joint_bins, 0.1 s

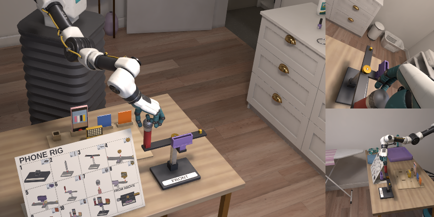R joints 58 35 44 48 -83 -51, 591 -506 277, 0 0 -100, 88 47 0, 42, tips 15 18 124, 24 75 125, 7 75 126, -10 40 65, -21 39 60. Torso joints 454. Base. Camera 1054 -1870 1373, -23 78 -58, 94 32 5

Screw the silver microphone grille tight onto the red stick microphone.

128 128 128 128 128 128 106 128 130 128 128 126 128 128 126 128 128 128 128 128 128 128 128 128 128 128
